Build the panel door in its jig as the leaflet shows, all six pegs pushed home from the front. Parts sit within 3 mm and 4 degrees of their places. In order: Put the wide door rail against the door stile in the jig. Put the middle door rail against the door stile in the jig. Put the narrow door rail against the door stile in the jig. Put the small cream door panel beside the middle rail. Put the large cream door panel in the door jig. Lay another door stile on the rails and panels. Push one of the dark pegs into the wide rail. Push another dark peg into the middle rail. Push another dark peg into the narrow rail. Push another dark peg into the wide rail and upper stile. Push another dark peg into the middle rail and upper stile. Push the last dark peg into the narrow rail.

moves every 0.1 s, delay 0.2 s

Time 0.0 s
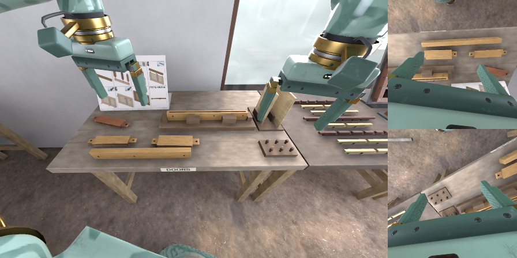C546 R551552305500600499404500528110e606506260 L452547323500600501404500526110e387510297 E515546

hold
E490506
E469518
E447531
E439535
E454527
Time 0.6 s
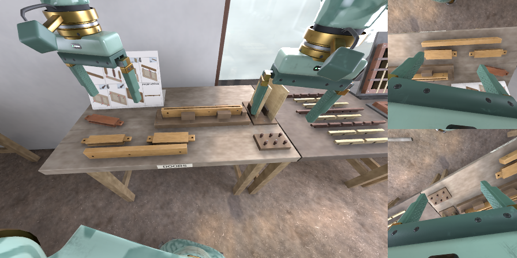C550 R543551312500600499401500517110e602505273 L442546318500600501401500516110e380508285 E509550

hold
hold
hold
hold
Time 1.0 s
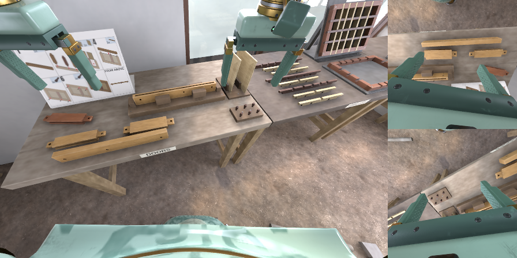C555 R530550319500600499400500502110e594503290 L429544310500600501400500500110e373507268 E500555

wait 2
R500499499 L500499499
R500496499 L500496499
R500489499e499489496 L500490499e501488496
R500482498501500500500e498480494 L500482498501500500500e502479494
R500476497e498475492 L500475497e503473493
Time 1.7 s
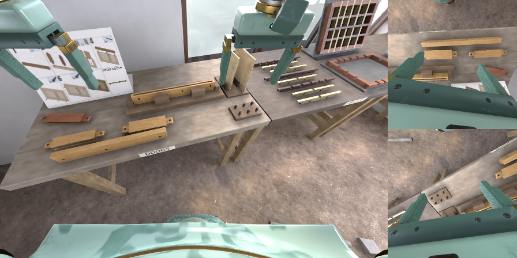C555 R530549319500600499400500501110e594501289 L429544310500600500400500500110e374505267 E500555

R500474498e497475493 L501474498e504473494
R500477500e497477494 L501478500e503476496
R500480500e497478494 L500480500e502477496
R500480500e497478495 L499480500e502477496
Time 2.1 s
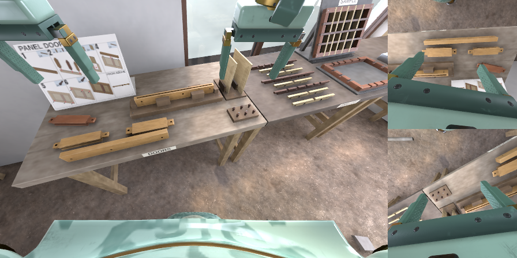C555 R530547323500600500400500501110e593501291 L429542314500600501400500500110e375504269 E500555

R500480499e497478495 L500479499e503477496
R500481500e498480495 L500481500e503478497
R501482501e498481496 L500482500e502479497
R500480501e497479496 L500480500e503478497
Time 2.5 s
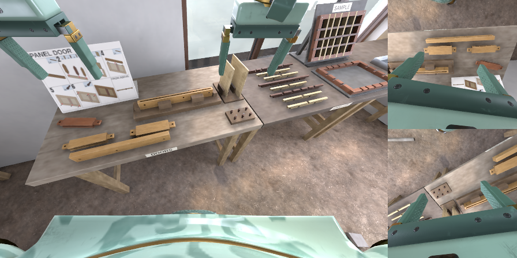C555 R530548327500600500400500501110e592500292 L429543317500600501400500500110e376503271 E500555

R500481500500500500500e497479496 L500481500500500500500e503478498
R500487499e498482498 L500487500e502481499
R500494500e499490499 L500494501e501488500
hold
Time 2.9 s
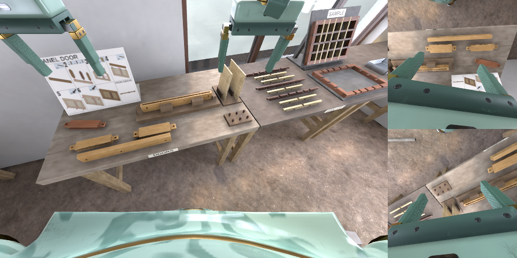C555 R530549330500600500400500501110e591499293 L429543320500600501400500500110e377501272 E500555

hold
R500499500 L500499500500500500500
R500499499500500500500
R501499499
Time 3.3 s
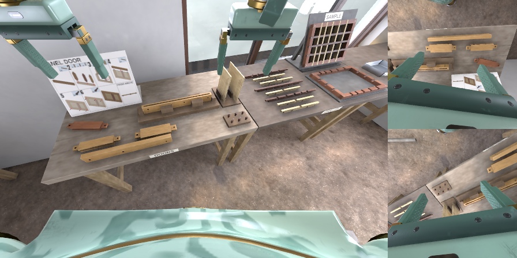C555 R530550331500600500400500501110e591501293 L429545321500600501400500500110e377503272 E500555

R508502495 L500502500499503501500
R518505491500501500500 L501506502497508502497
R528508487500505500500 L501513504496512503500
R535511484500511500500 L501520506495515503495
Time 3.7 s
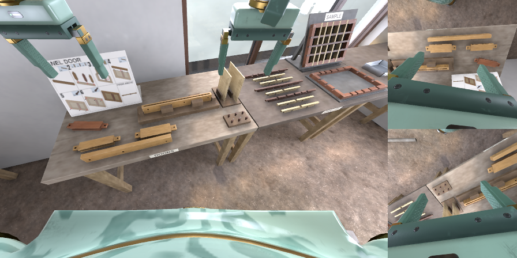C555 R532551329500600500400500501110e595502292 L429546321499600499400499504109e378503274 E500555

R538512483500515500500 L501527508495517504500
R540513482500516500500 L501532510495517504494
R542513481499516500500 L501537512495517504500
R543514480499516500500 L502542513495517504494
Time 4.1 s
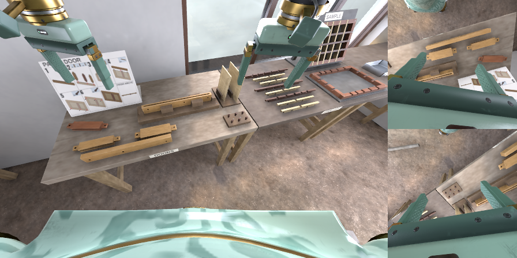C555 R550557321500600500402500522110e610507282 L429558326492599492405494530096e381508282 E500555

R542514480500516500500 L502545514495517504500
R543514480500516499500 L502548515495517504495
R543514480499516499500 L501549515496516503500
R542514480499516500500 L501549515496516503494
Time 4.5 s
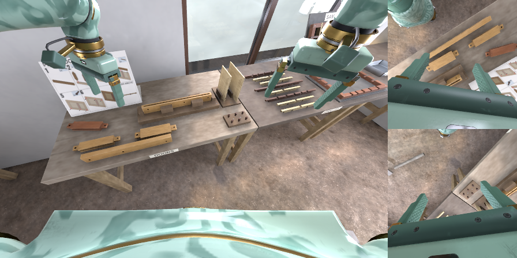C555 R569564312499600500411499545110e624516267 L430579332482597486417492555085e386519292 E500555

R542513480500516499500 L501550515496516504500
R542513481500516499500 L502550514496515504496
R541513481499513499500 L502550514496516503500
R539512482499508499500 L501550514496516503500
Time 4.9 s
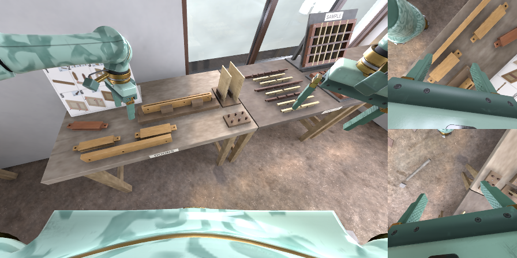C555 R585570304499600500423499564110e633528249 L430598338474595484431493572075e394533300 E500555

R532510485500504499500 L500550513496516504500
R524507489 L501550512496517504500
R513504494 L501546511497517503500
L500543510497516503500
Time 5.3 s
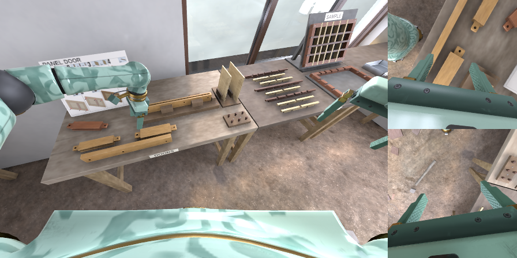C555 R600575297499600500430499572110e635538236 L431621344465592484451496587075e404549304 E500555

L499533508497513503500
R500499500 L500522505498510502500
L500511502500506501500
hold
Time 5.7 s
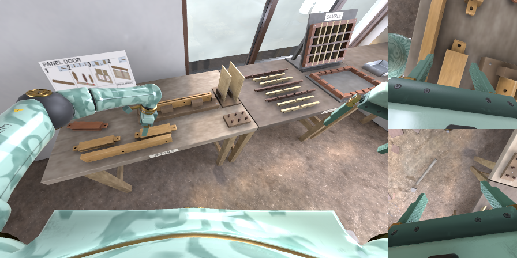C555 R602576296500600500430500572110e635539235 L431638348457589487471500596075e412560305 E500555

hold
hold
L496508503501500501500
L493517505
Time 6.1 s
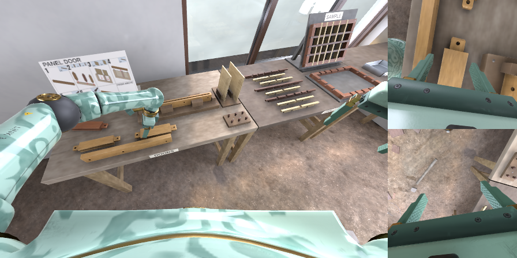C555 R602575296500600500430500572110e635538235 L431640348456589489475500597075e412561305 E500555

L495521503
L498521501
L500515500501500500500
L500509500501500500460
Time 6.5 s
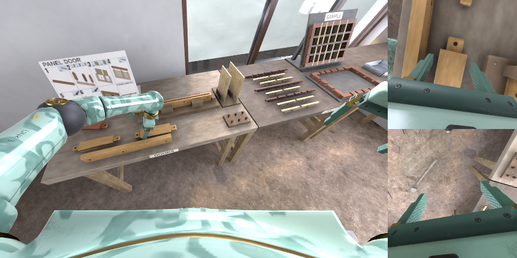C555 R602575296500600500430500572110e635538235 L429648350455589489475499597075e416566304 E500555

L500504500500500500460
L500501499500500500460
L500501499500500500490
L500501499500500500490
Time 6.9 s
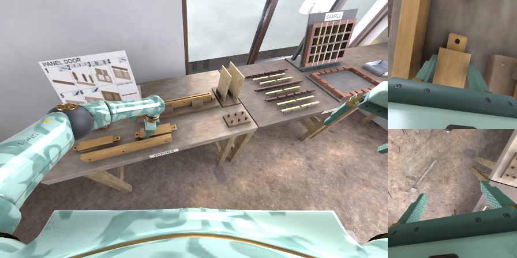C555 R602575296500600500430500572110e635538235 L429651350455589490475499597059e417568304 E500555

L500501499500500500490
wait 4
L500488500
L500477500501499499500
L500477502506495497500
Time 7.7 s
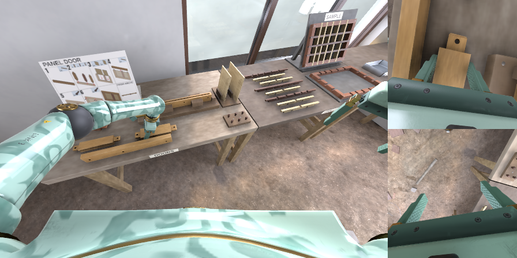C555 R602575296500600500430500572110e635538235 L429649350455589490475499597060e416567304 E500555

L501484504510491494500
L502488506512490493500
L502491506512490493500
L502491507512490493500
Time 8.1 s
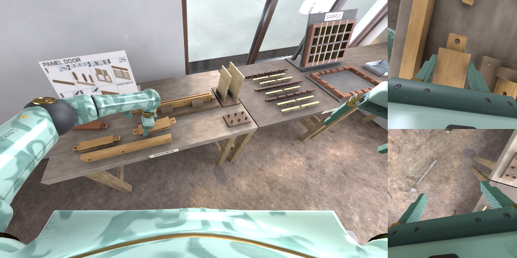C555 R602575296500600500430500572110e635538235 L429641352464593499462487592060e407561303 E500555

L501491507512490492500
L501491508512490492500
L502490508513490493500
L502490509513490493500
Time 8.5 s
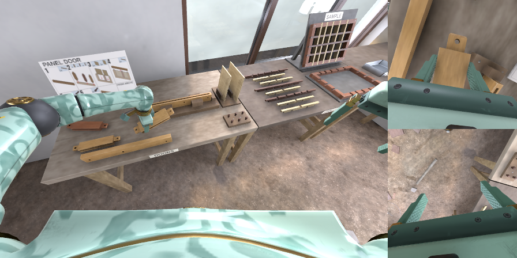C555 R602575296500600500430500572110e635538235 L430637355474596512446475581060e400559300 E500555

L501490509512490492500
L501490509512490492500
L501489510513490493500
L501489510513490493500
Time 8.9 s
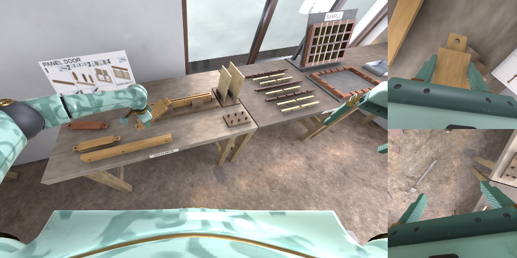C555 R602575296500600500430500572110e635538235 L431634359481595525433469568060e394558297 E500555

L501490510512490493500
L502490510512490493500
L501489510513490493500
L500489510513490492500
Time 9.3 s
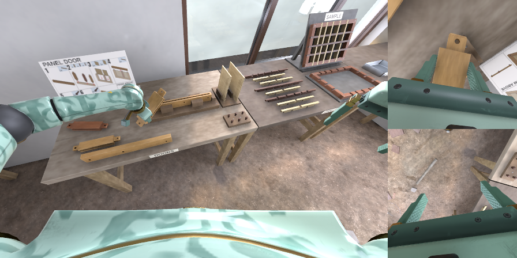C555 R602575296500600500430500572110e635538235 L431629364486590540420465550060e390558294 E500555

L500490511513490492500
L500490511512490493500
L500490510512490493500
L500490510513490493500e498504497
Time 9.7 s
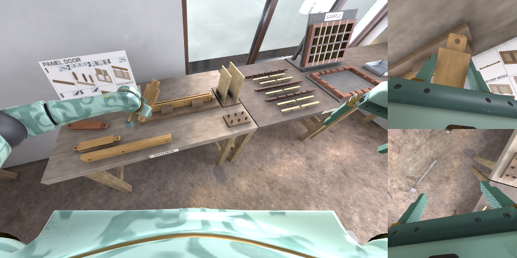C555 R602575296500600500430500572110e635538235 L431625369488583555410467530060e387560291 E500555

L499491510513490493500e499504497
L499492509513490493500e500506497
L499492509512490493500
L499492509512490493500
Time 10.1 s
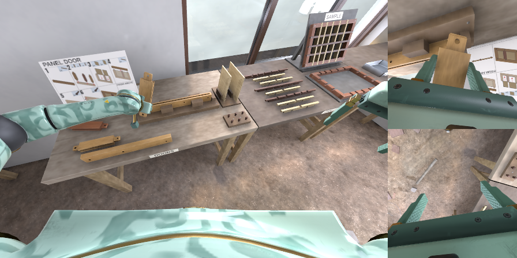C555 R602576296500600500430500572110e635538235 L431621374487571570403475507060e387562290 E500555

L499492509513489493500
L499494508513490493500
L498495508513490493500
L498495507512490493500
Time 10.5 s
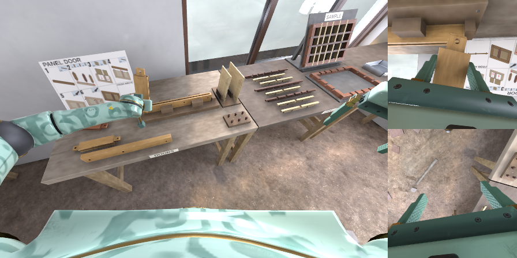C555 R602576296500600500430500572110e635538235 L431618377483560578402485489060e388567288 E500555

L499496506511491494500
L499497505509493495500
L499498503507495497500
L499498501504497499500
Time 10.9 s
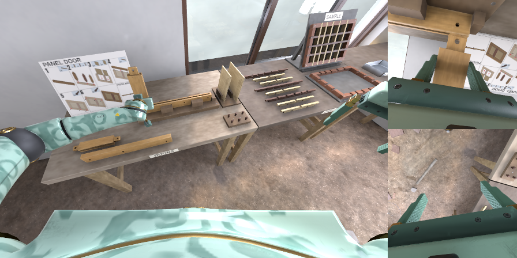C555 R602576296500600500430500572110e635538235 L430617380477548585403498475060e391572288 E500555

hold
hold
L498502507501500500500
L496504515e506498507
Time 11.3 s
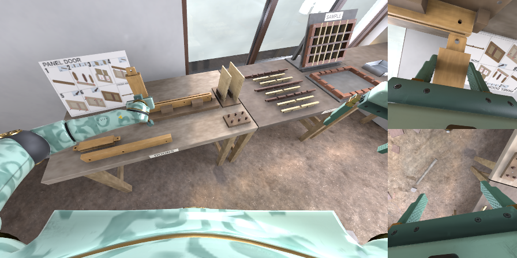C555 R602576296500600500430500572110e635538235 L430616381475545586404500472060e391573288 E500555

L497506513501500500500e506498507
L498507507501500500500
L499508502
L500507500
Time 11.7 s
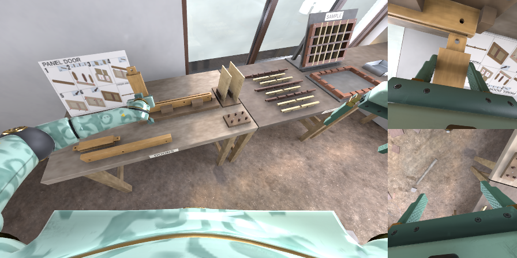C555 R602575296500600500430500572110e635538235 L428619386475544586404500472060e394573290 E500555

hold
hold
L500499500
hold
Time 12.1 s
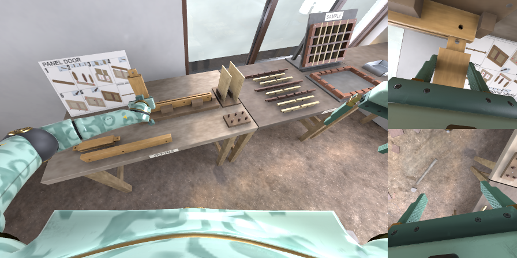C555 R602575296500600500430500572110e635538235 L429621386475544586404500472060e395574290 E500555

L500500499
L500506499
L500512500
L500514500
L500512499
L500507499
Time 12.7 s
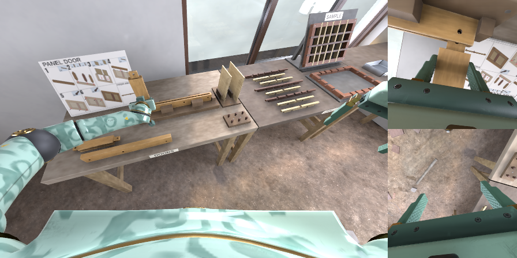C555 R602575296500600500430500572110e635538235 L429625387475544586404500472060e397576290 E500555

L500502499
L500501499500500500500
hold
L500501499500500500524
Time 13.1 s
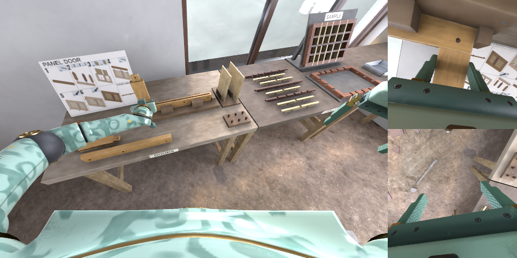C555 R602575296500600500430500572110e635538235 L429627387475543587404500472060e397577290 E500555

hold
hold
L499500500
hold
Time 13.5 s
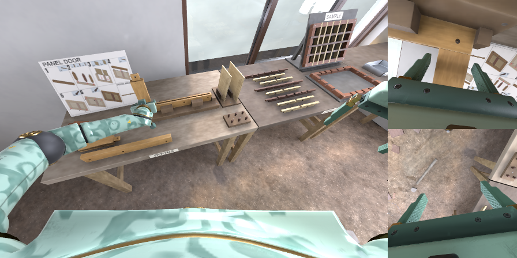C555 R602575296500600500430500572110e635538235 L429628386475543587404500472084e397577289 E500555

hold
hold
hold
hold
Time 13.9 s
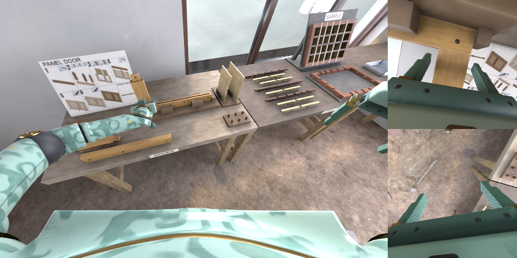C555 R602575296500600500430500572110e635538235 L428628386475543587404500472084e397577289 E500555

hold
hold
L503494489
L506488477499501500500e486497492
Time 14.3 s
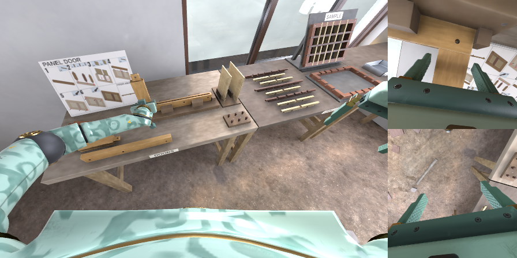C555 R602575296500600500430500572110e635538235 L428628386475543587404500472084e397577289 E500555

L506486471498503502500e482493491
L504486471496505504500
L498492481493507507500
L492499490491510510500
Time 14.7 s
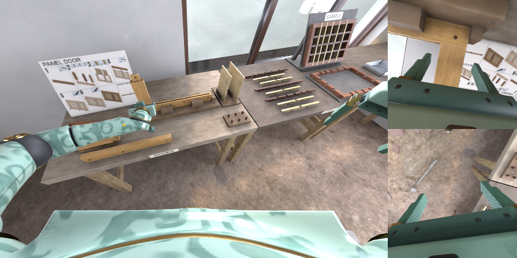C555 R602575296500600500430500572110e635538235 L431622374478547586403494478084e390575285 E500555

L489502494490511511500
L487502494489511510500
L485502493489511510500
L483502493490511510500
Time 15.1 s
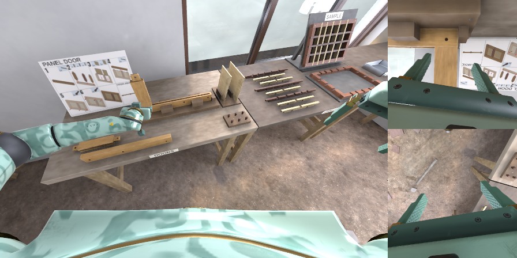C555 R602575296500600500430500572110e635538235 L426623371483555581403478494084e383568283 E500555

L482503493490511510500
L481504493490511510500
L479503493490511510500
L477503493490510510500
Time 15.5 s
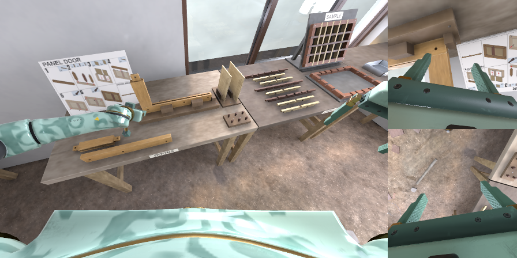C555 R602575296500600500430500572110e635538235 L417624368487566574409462517084e378561281 E500555

L476504493490510510500e492482497
L475504493489511511500e493483497
L474503493489511511500
L474504493490511510500
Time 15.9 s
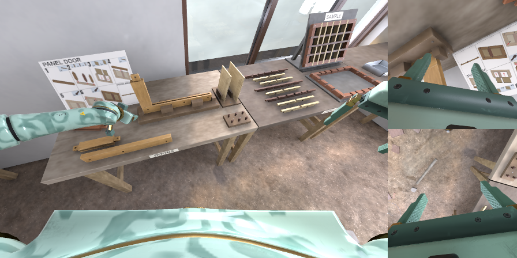C555 R602575296500600500430500572110e635538235 L408626365486574566419454535084e374554279 E500555

L473504493490511510500
L473504492490511510497
L473504493490511510500
L472505493490511511500
